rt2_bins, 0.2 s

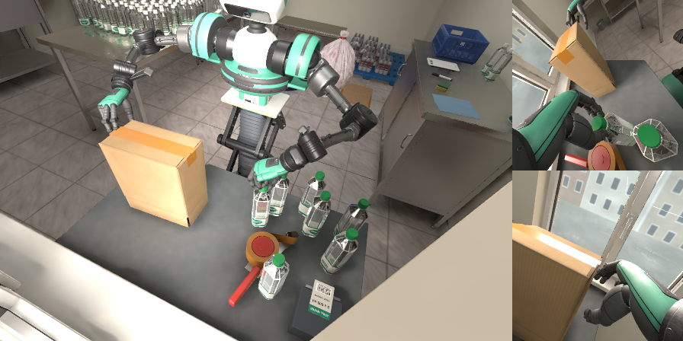R 531 -237 274, 34 37 -86, 90 14 41, 60, tips 15 9 124, 24 84 126, 6 84 125, -10 40 66, -22 39 60. L 488 259 218, -1 0 -100, -27 96 0, 21, tips 14 -28 124, 24 -61 126, 7 -65 126, -10 -43 56, -22 -42 51. Base. Camera 969 400 792, -66 -23 -72, -41 91 8

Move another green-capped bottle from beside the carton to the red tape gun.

0 128 128 128 128 128 128 95 128 128 128 128 128 128 128 128 128 128 128 128 128 128 128 128 128 127 128 128 128 240 128 130 129 128 127 129 128 128 128 128 128 128 128 128 128 128 128 128
